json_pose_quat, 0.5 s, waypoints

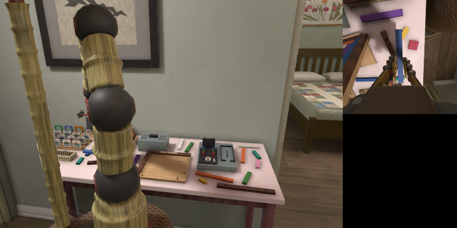R 311 326 85, -1 1 -100, -98 -19 1, 17. Base. Camera -419 -391 596, 85 41 -33, 43 -90 -1
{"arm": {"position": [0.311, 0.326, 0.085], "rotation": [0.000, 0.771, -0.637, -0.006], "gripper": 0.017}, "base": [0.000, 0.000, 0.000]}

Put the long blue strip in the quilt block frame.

{"arm": {"position": [0.418, 0.165, 0.084], "rotation": [0.002, 0.781, -0.624, 0.000], "gripper": 0.011}}
